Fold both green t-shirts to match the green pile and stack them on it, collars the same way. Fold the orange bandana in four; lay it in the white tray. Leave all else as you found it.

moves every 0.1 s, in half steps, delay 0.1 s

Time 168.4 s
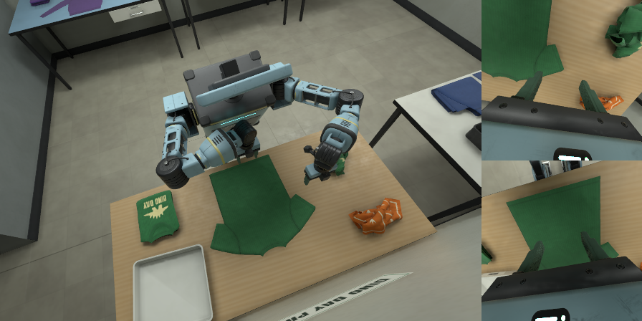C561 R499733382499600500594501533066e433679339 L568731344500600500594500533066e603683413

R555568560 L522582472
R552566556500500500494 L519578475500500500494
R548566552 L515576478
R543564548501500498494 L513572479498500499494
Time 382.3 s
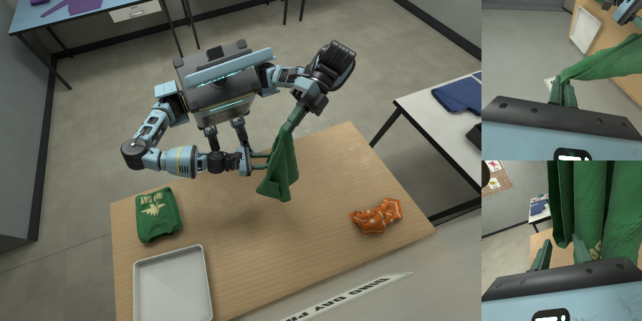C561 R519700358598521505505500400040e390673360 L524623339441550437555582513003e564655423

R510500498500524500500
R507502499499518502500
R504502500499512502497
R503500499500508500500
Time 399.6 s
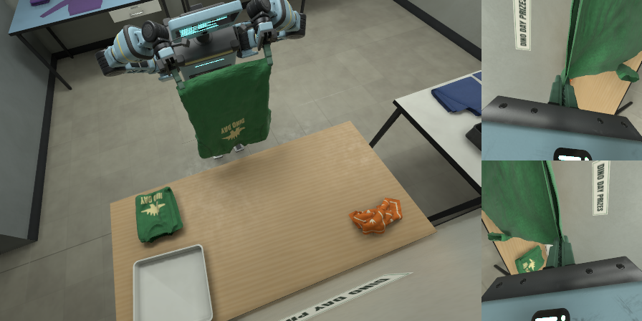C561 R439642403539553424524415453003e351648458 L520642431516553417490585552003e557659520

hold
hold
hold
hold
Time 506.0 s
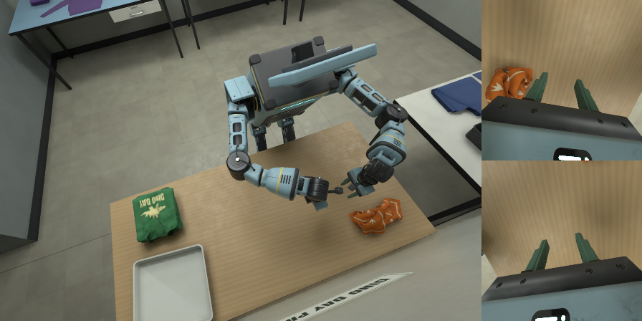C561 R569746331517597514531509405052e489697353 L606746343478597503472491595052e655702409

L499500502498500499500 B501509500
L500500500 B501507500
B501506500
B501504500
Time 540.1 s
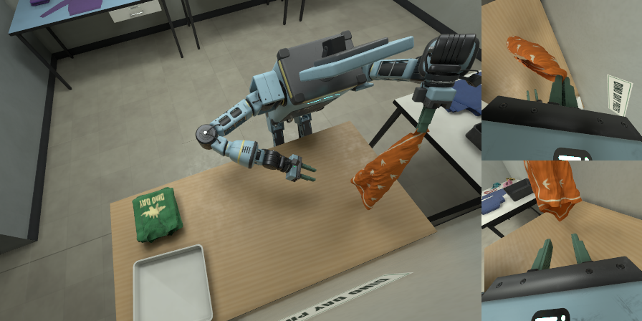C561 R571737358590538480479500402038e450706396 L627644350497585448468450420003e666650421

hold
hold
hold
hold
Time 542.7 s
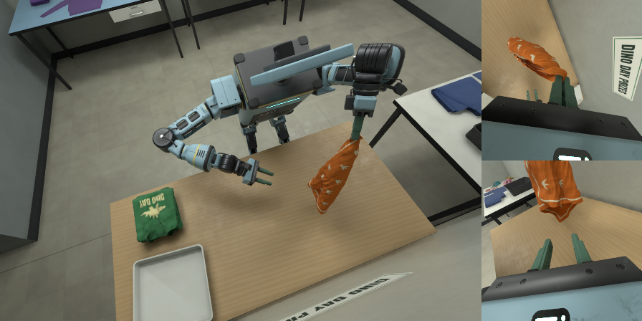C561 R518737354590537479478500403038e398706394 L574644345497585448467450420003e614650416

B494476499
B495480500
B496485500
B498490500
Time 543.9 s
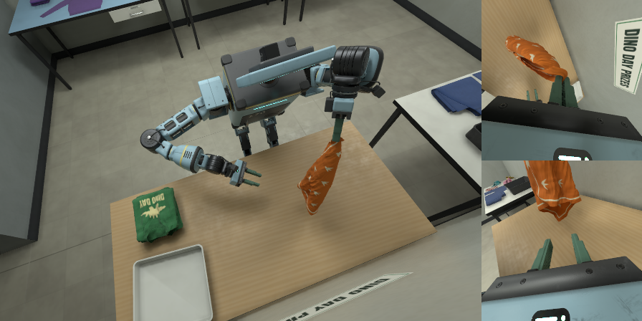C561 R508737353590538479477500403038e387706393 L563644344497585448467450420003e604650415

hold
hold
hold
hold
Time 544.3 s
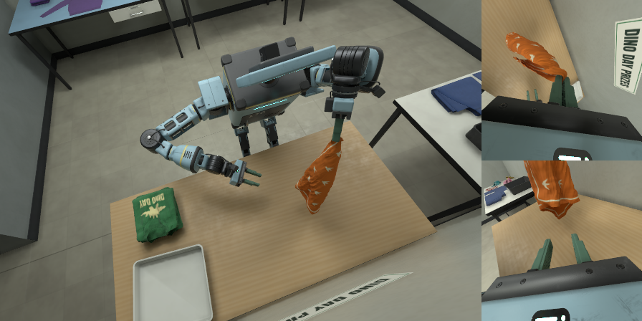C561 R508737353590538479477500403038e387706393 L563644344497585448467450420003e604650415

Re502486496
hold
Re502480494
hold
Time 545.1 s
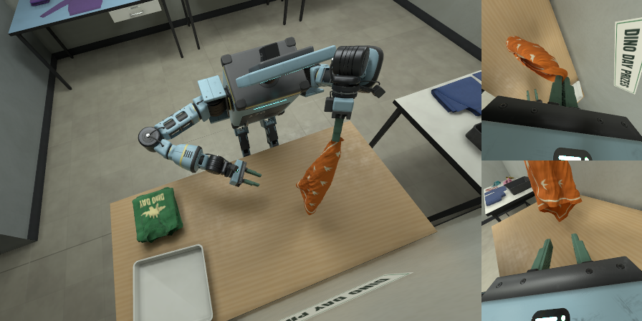C561 R508737353590537479477500403038e388699391 L563643344497585448467450420003e604650415

hold
Re504482495 Le500504500
Re505476493
R500500500e505476493 Le504498502
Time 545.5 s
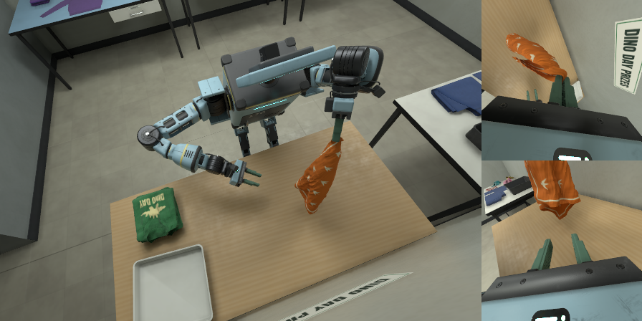C561 R508737353590537479477500403038e389695390 L563644344497585448467450420003e604650415

Re505476493 Le501498503
Re507476494 Le499500502
Re507472494 Le498498504
R500500500499500502500e509470493 Le498498504
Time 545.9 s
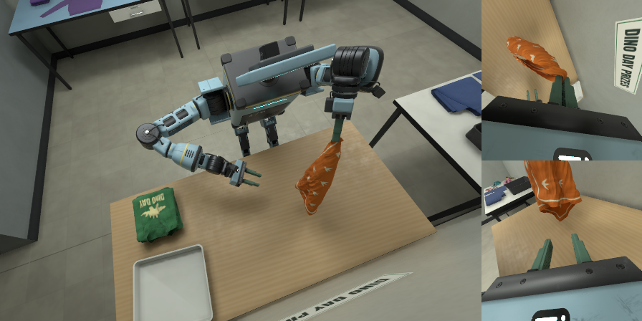C561 R508737354590537479477500403038e390690389 L563644344497585448467450420003e604649415

R498500499e507476494 Le498500504
hold
hold
hold
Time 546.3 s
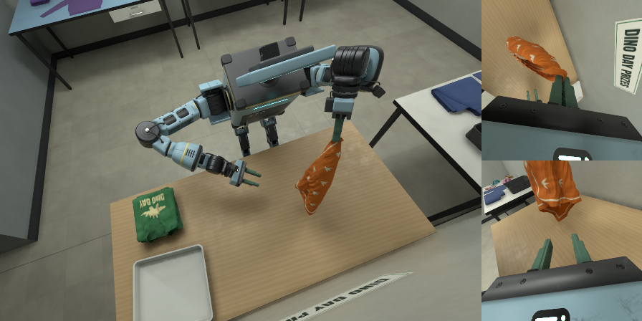C561 R508737353590538479477499403038e391686388 L564644344497585448467450420003e604649416

R501500498
hold
hold
hold
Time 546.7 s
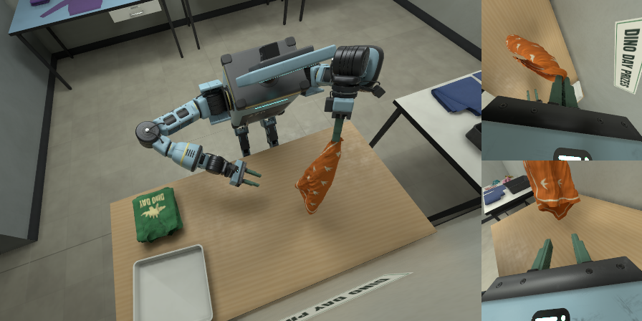C561 R508737353590538479477499403038e391686388 L564644344497585448467450420003e604649416

hold
R505498498499506497500 L498498495499496502500
R508498492499514497500e514480486 L496498488498492506500
R511498489498520499500e515484485 L495498485497490507500
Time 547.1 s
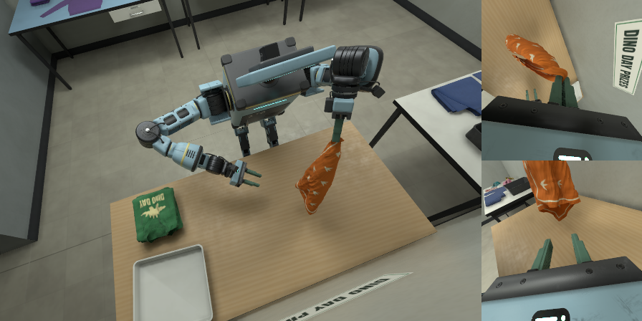C561 R509736353591535478476500403038e392685387 L563644343497585447470449420003e603649415

R511508485497526501500e517492481 L495496485497490507500
R510518480498532504500e523504475 L496500483497488507500
R513514479498534504500e525504471 L495496481496486509500
R516512483498534504500e529510467 L493494480495486511500
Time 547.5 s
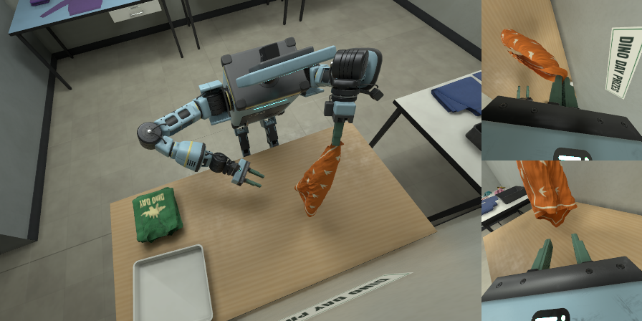C561 R512736350587533463461499408038e396685383 L562643339496583445481445419003e600649414

R519504486498528499500e529512467 L494496478495484511500
R521500487498528495500e538514461 L493498475495482511500
R523498486498530495500e547516455 L492496473495482513500
R527498487498532495500e557524452 L492496473494480515500
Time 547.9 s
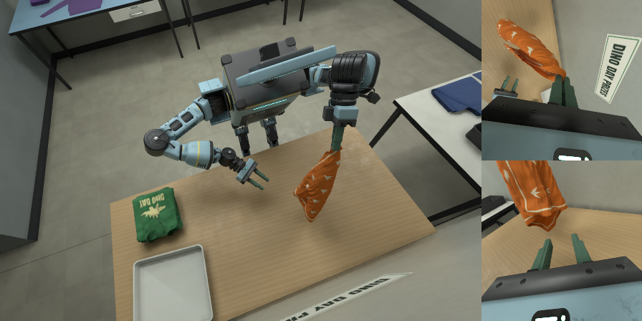C561 R516736347577531444442499419038e404687375 L560642334496581442496441419003e597649413

R528500490498534495500e570522447 L493498471494480515500
R530498491495536496500 L488498471494480515500
R529498493494536498500 L491500470493480517500
R531498493494536498500 L491498470493480517500
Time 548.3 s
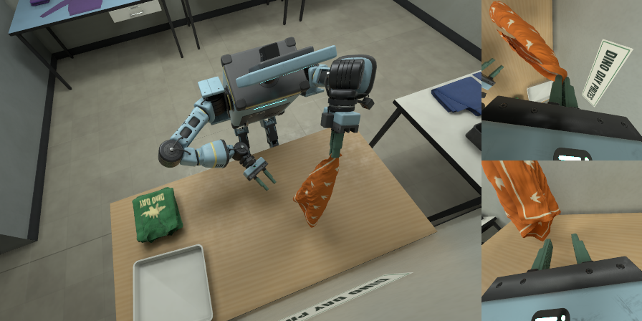C561 R523736345561527425423500437038e422692363 L558642328496578438516439423003e592649412

R531498493494536498497 L490498472495482517500
R532498496494534498500 L489500474495482517500
R531500498494532498500 L491500475496484516500
R530500500494530498500 L492500477496484514500
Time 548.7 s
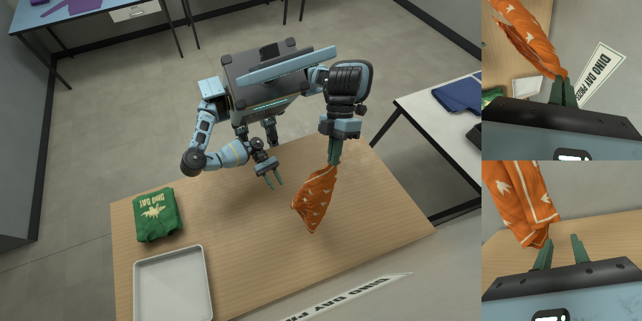C561 R530736344540523412409499458035e445697356 L556642322495575434534440428003e587649410

R528500501494526498500 L491498479495486513500
R525500502496524498500 L491498481495488513500
R524500504496522498500e573508502 L492500484495488511500
R524502504498520499500e576472504 L495500485496488509500
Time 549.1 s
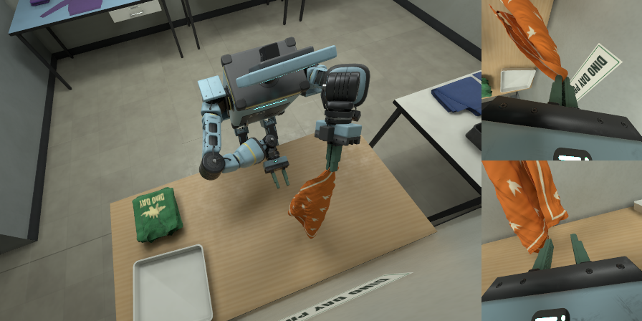C561 R536736345523520405403500476035e462702356 L554642317495573432547441434003e584650410

R523500503498518499500e586442512 L495500487498490510500
R520498504496516498500e587422519 L495500487499492508500
R516498504496514498500e579422524 L496500490497494507500
R508498501e550452521 L496500494
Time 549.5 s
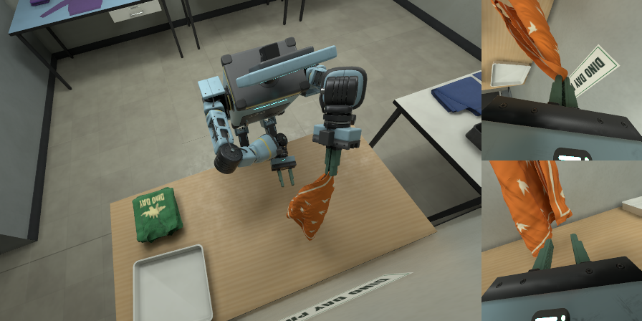C561 R541736346511517402401500489035e481687360 L553642314494571430555444438003e580650409

R503498499500504500500 L501498498499498502500
hold
hold
hold
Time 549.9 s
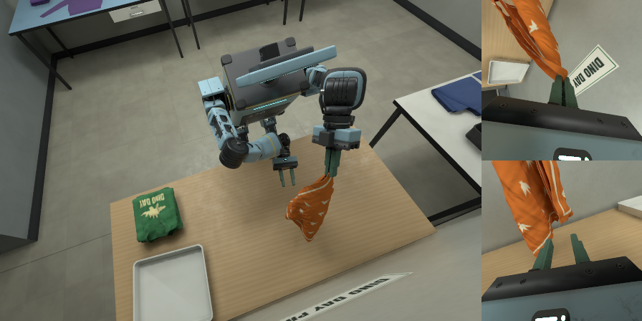C561 R540736345510517402401500490035e483685361 L553642314495571430555444439003e580650409

hold
hold
hold
hold
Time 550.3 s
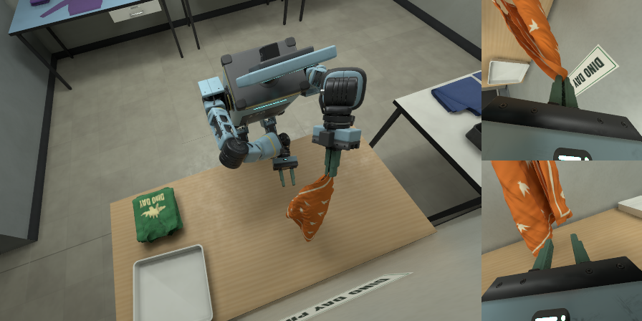C561 R541736345510517402401500490035e483685361 L553642314495571430555444439003e580650409

hold
hold
hold
hold
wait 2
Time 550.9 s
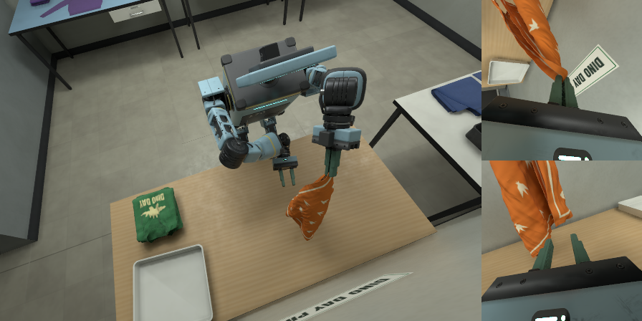C561 R541736345510518402401500490035e483685361 L553642314495571430555444439003e580650409

hold
hold
hold
hold
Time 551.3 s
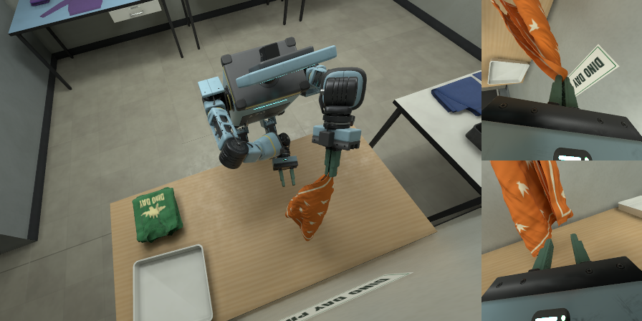C561 R541736345510518402401500490035e483685361 L553642314495571430555444439003e580650409

hold
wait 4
R502500496500504500500
R503498488499512502496
R506496481499520502500e530488512
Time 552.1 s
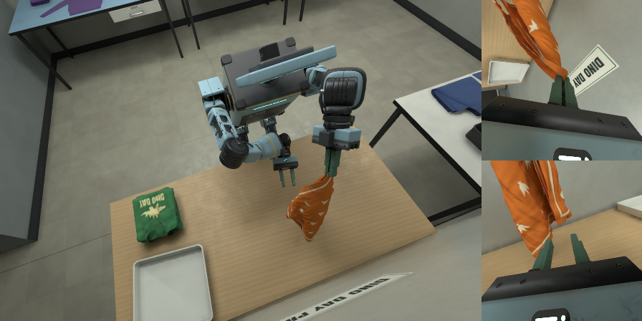C561 R541736344506517402400500494035e484686361 L553642314495571430555444439003e580650409

R507496477497524501493e544478520
R510492472496530500500e550478525
R510492470498534499500e553484528
R510492472498532499500e548490526
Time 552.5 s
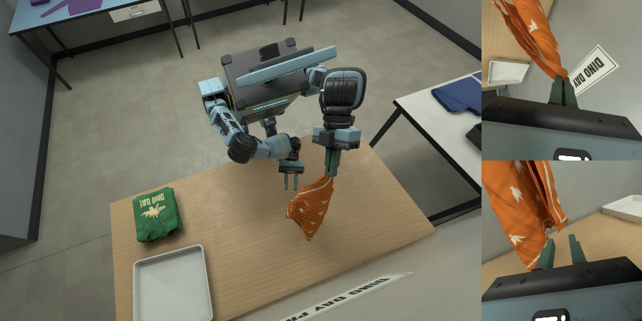C561 R543734338484515402401500516028e494681366 L553642314495571430555444439003e580650409

R508494475498528499496e535502519
R505496483500522500500e528502516
R505496489500514500500
R502498494500506500500
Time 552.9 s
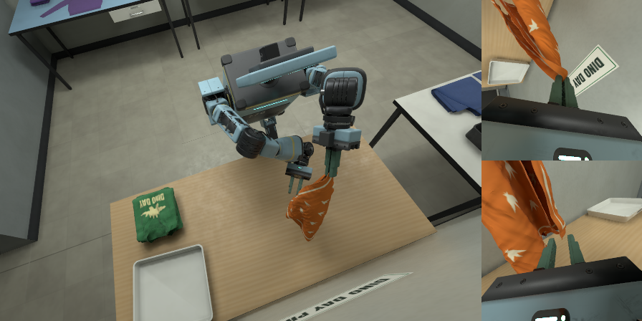C561 R544733334468514406405500532024e501681370 L553642314495571430555444439003e580650409

R501500498500502500500
R500500500
hold
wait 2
R496502490
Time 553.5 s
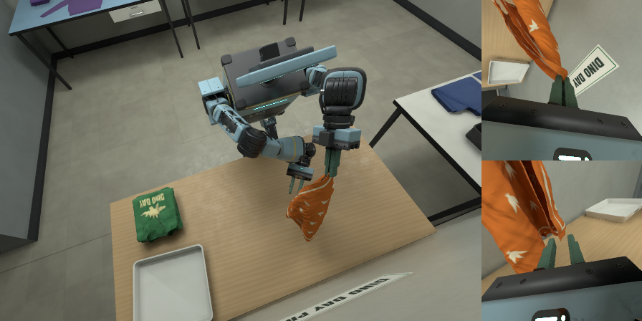C561 R544733334467514407406500533024e501682370 L553642314495571430555444439003e580650409

R491504479
R491506475
R492504477
R494504478
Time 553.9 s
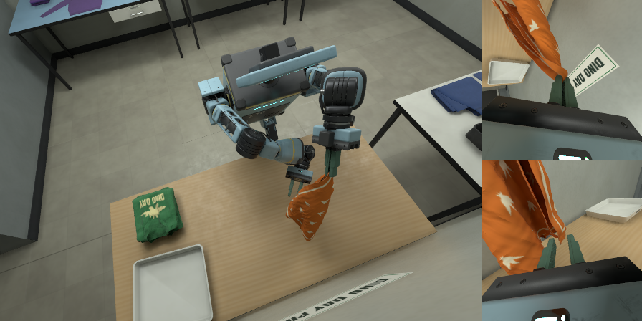C561 R543734329467514407406500533024e499682369 L553642314495571430555444439003e580650409

R493504480
R495502487
hold
R500500500
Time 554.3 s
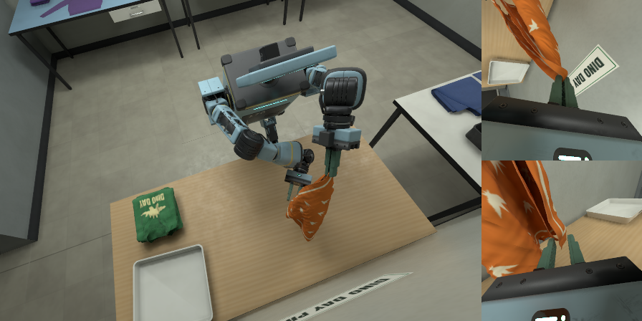C561 R542735326467514407406500533024e498682368 L553642314495571430555444439003e580650409

hold
hold
hold
hold
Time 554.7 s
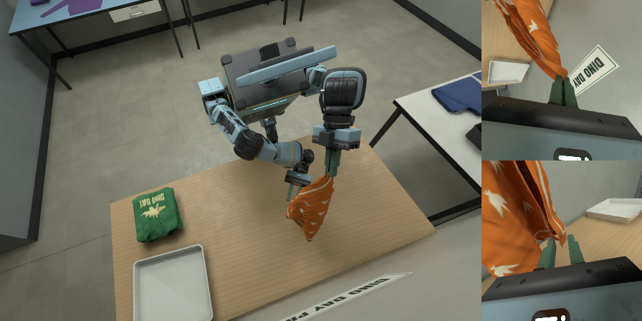C561 R542735326467514407406500533024e498682368 L553642314495571430555444439003e580650409

hold
R500500500500500500490
hold
hold
hold
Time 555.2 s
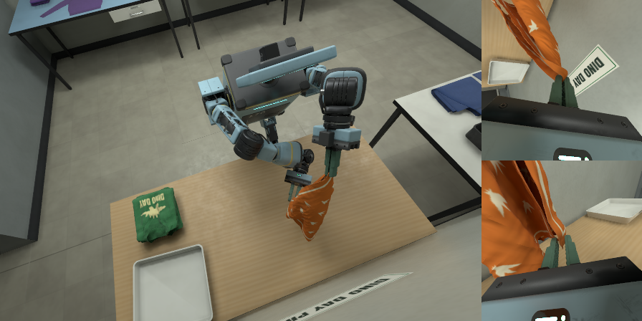C561 R542735326467514407406500533014e498682368 L553642314495571430555444439003e580650409

R500500500500500500486
hold
hold
hold
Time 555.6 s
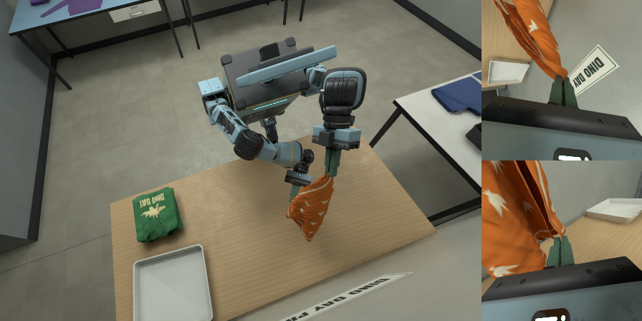C561 R542735326467514407406500533002e498682368 L553642314495571430555444439003e580650409

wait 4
R497498503500492500500 L498502504501500498500
R492496508500484500500 L500502506
R490496509500480500500 L501502507501500498500
R491496507500480500500 L501504507
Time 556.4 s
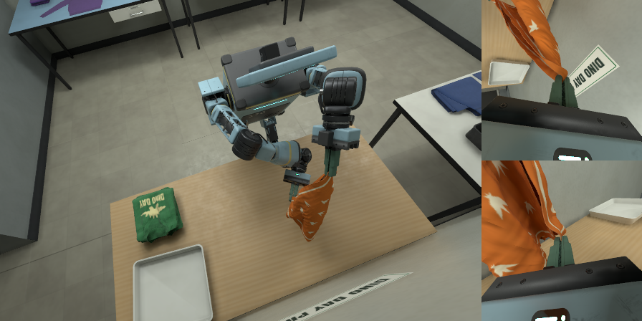C561 R540734327477514404403500524002e494679367 L553642315495571430555443438003e582650409

R491496507502480501500 L502504505501500498500
R491496507502480501500 L502504505501502498500
R491496507500480500500e474474496 L499504508501502498500
R490496509500480500500e477472499 L501504509501500498500
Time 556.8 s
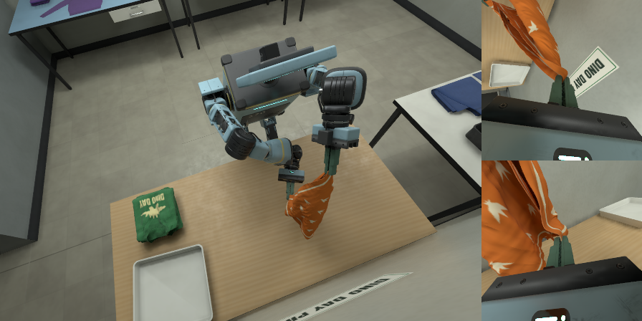C561 R538733329490515402401500510002e488674365 L554643316496572431553443438003e585651409

R490496509500478500500 L502502510500500496500
R488496508502478501500 L502502510
R488494508503478499500 L501502509501502498500
R488496508501476498500 L501506509
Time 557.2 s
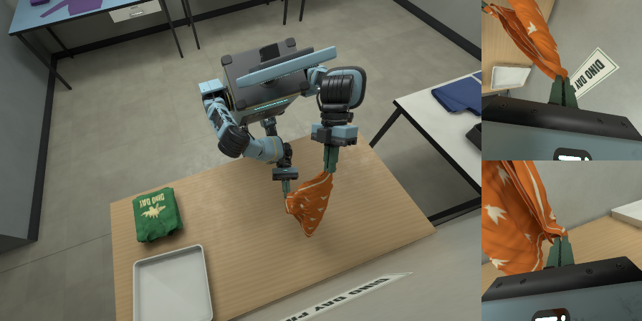C561 R536732331506516401400500494002e481669365 L554644319497572430552442438003e588652409

R487496505500476500500 L502506510502502496500
R487494505500476500500e450490490 L504506512
R486494507502474501500e434500486 L501506513502502496500
R482496508502472501500e425502488 L503506514502504496500
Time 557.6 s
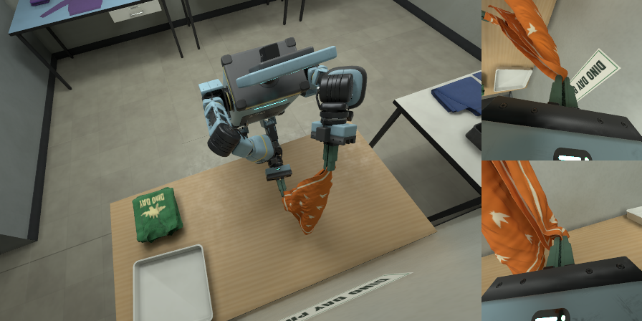C561 R533731332524516404403500476002e470666363 L554645321498572431550441436003e591652410

R480498507500472500500e420508489 L502510516502504496500
R482494508500472500500e412510492 L503506519500504496500
R480494507500470500500e408510499 L504506517502504496500
R478496506500470500500e399510504 L504512517502504496500
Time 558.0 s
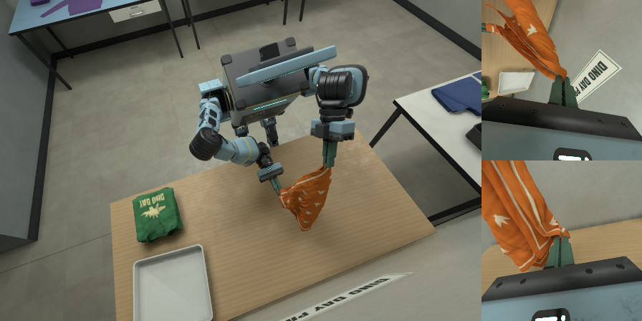C561 R529730334544517412410500456002e451668361 L555647325498573431546440435003e596653410

R480492507500470500500e398514510 L503506519502504496500
R479494509502470501500e395520517 L503506519502504494500
R479492509502468501500e392522527 L504504517502504494500
R479492509502466501500e390526535 L503506514502504496500
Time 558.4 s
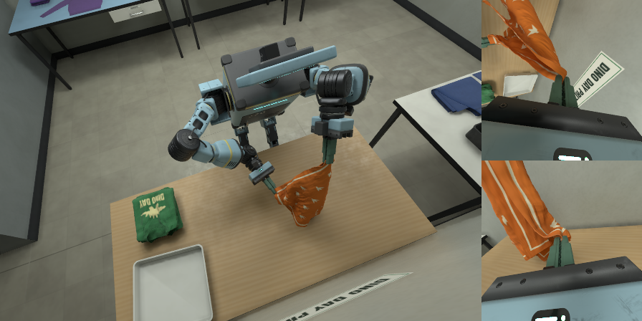C561 R524729336562518424423500437002e429672364 L556648328499574432542439433003e600654411

R480492511503468503500e401524539 L502504512502506496500
R480494511504468506500e408522544 L502502510
R482494512503466508500e418520546 L502502510502504496500
R481492514503466508500e439508544 L501500509
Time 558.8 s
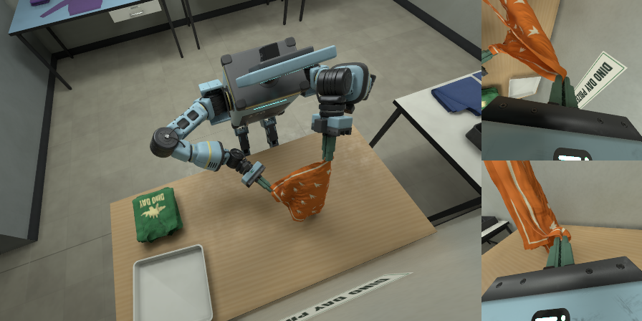C561 R520728338578521441440499420002e409677373 L556649331498574433538439431003e602654411

R481492514505466509500 L501500509499504497500
R481492514507468509500 L502500510501504498500
R481490514505468509500 L503502508502504496500
R484488513505466509500 L501502507502504496500
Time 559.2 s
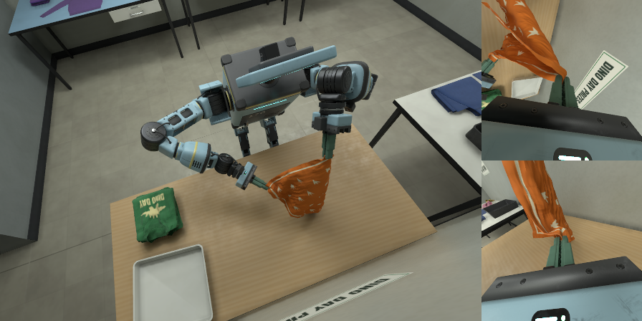C561 R515725341589529465464498407002e398679382 L557649333498575433534438429003e604654412

R485488509505468509500 L504502506502504496500
R487484505505470513500 L508502506502504496500
R492476494505474519500e509488495 L518504508502504494500
R498464480503480525500e521466487 L532504511502506494500
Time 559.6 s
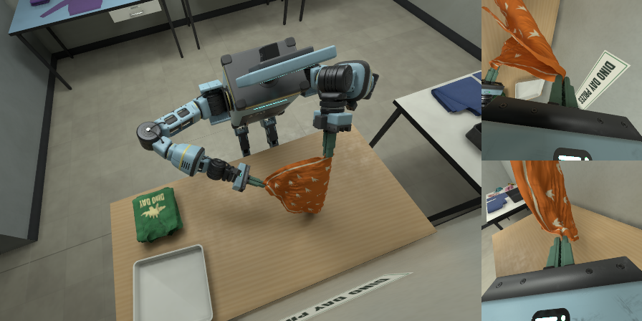C561 R512721342591539486485500401002e396682384 L559650335498576434530438428003e606655413

R501454466501484529500e533462477 L546506515503506493500
R502446458503486529500e540468471 L555508518503506493500
R504442454503486529500e548464468 L557508519503506493500
R505442457501486529500 L558512517503506493500
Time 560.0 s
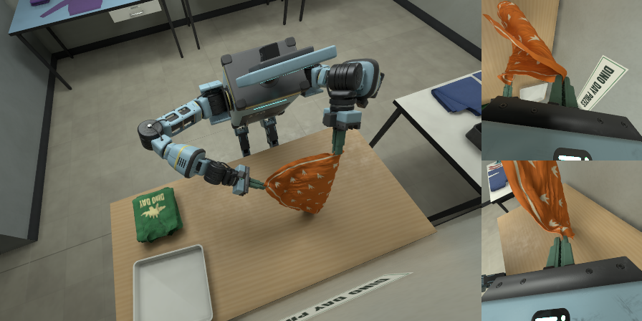C561 R512712334583556496495499400002e404674378 L568651338499577436524438425003e614657416

R503444467500486526500 L552510515502506494500
R501450477498488525500 L548512515502506494500
R501454483491492522500e538472487 L540510514502506494500
R501458487482496518500e522482494 L534510512503504497500
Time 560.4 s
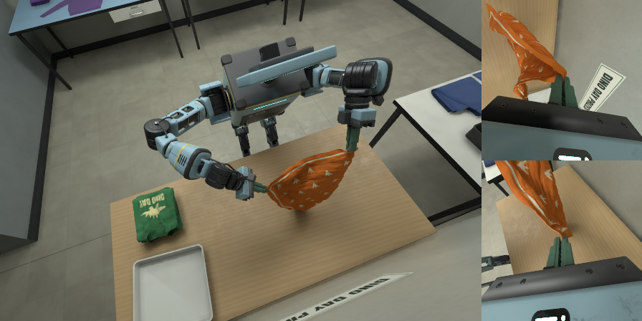C561 R512700327570571502505498400002e415666374 L579653341500578437517438424003e622660420

R498464488478498517500e516486498 L528514510503504497500e521518507
R501464487478500517500e516484498 L528514510
R502466490480500516500e517488496 L529518508503502499500
R504464491479498515500e517488496 L527514509503504499500
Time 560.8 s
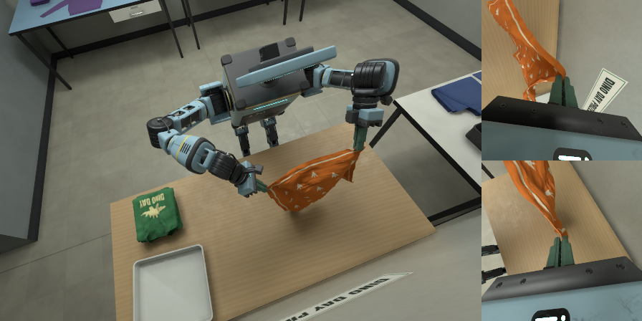C561 R512691324560579491507483402002e418663373 L586656343500579438514439422003e627663422

R501470492480498516500e517490496 L525518508503504497500
R501468492481500514500e516488498 L523516507
R501470492481500514500e518486499 L523518507503502499500
R503470493481498514500e518486499 L521518507503504499500
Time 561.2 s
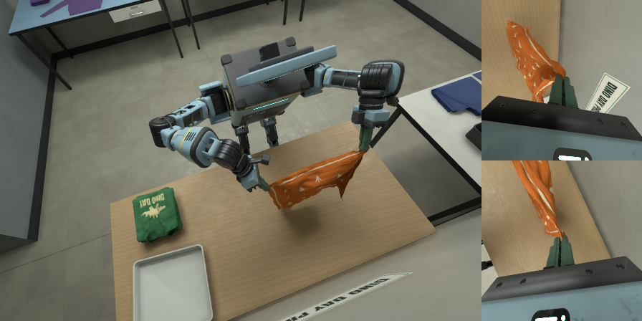C561 R512684322551583479510470405002e422660372 L591660345499580440512440421003e631666424

R504472495481498514500e516490498 L519518506
R502472494482500512500e518494494 L517520505501502498500
R502476494484500513500e518496494 L517520507503504499500
R502476494484500513500e518490499 L517518507503504499500
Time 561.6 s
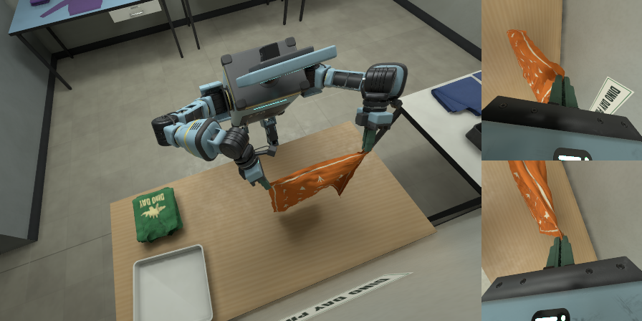C561 R513678321543584468514459410002e426658371 L596664346499580441509441420003e635669426

R505478498484500513500e516484502 L516520504
R505476498482500512500e515488500 L514520504501502498500
R505474498483498510500e517494496 L513520505503502499500
R505480498486498512500e516494498 L511520505503502499500
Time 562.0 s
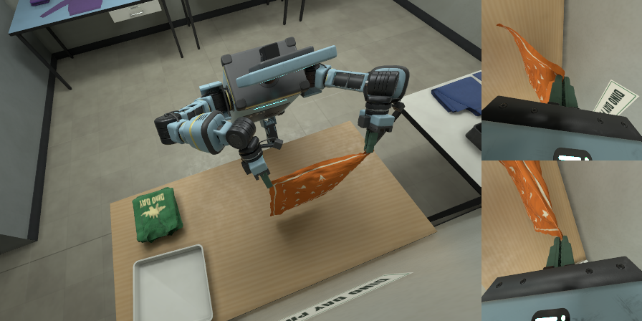C561 R514673320535583458519449416002e430656371 L599668347498581442507442419003e638672428

R503488499491500507500 L507512503
hold
hold
hold
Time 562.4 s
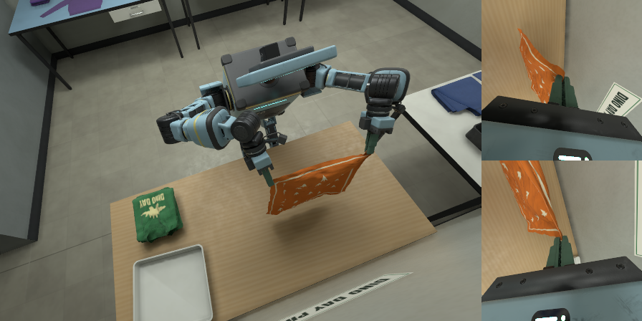C561 R515671320532582453521446419002e431655371 L600671348498582442506443418003e639673429

hold
hold
hold
hold
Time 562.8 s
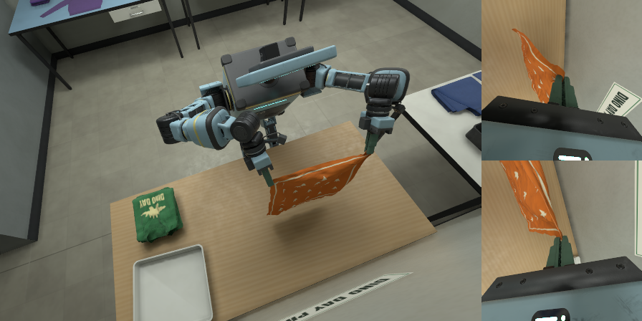C561 R515671320532582453521446419002e431655371 L600671348498582442506443418003e639673429

hold
hold
hold
hold
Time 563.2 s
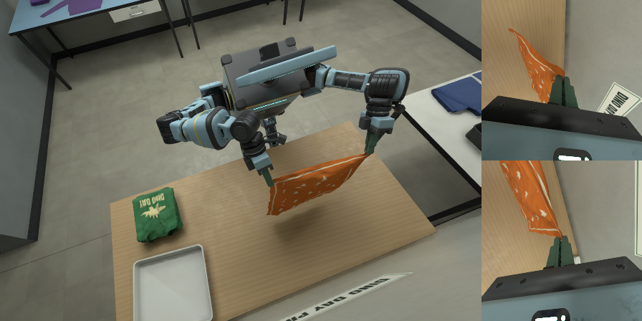C561 R515671320532582453521446419002e431655371 L600671348498582442506443418003e639673429

hold
hold
hold
hold
